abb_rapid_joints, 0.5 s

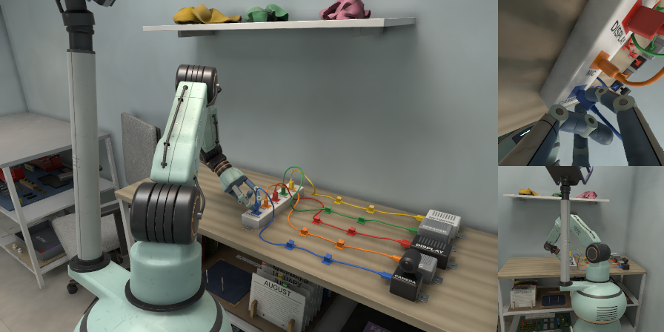R joints -35 44 94 136 -79 -29, 400 116 56, -4 -78 -62, 5 -62 78, 24, tips 0 29 103, 13 8 147, -14 8 148. Torso joints 228. Base. Camera -431 -518 622, 73 57 -37, 60 -80 -3
MoveAbsJ [-34.7,43.5,93.7,136.4,-79.1,-29.2], vmax, fine, tool0;
g_MoveTo 24.2;
Set_thumb [0.0,28.8,102.8];
Set_index [13.1,7.7,147.5];
Set_middle [-14.3,7.7,147.9];
Set_torso [228.3];
Set_base [0.0,0.0,0.0];

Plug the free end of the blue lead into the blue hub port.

MoveAbsJ [-34.7,44.1,94.1,135.9,-78.3,-28.0], vmax, fine, tool0;
g_MoveTo 9.3;
Set_index [-0.9,2.3,140.8];
Set_middle [0.2,2.3,141.3];
Set_base [0.0,-0.1,0.0];
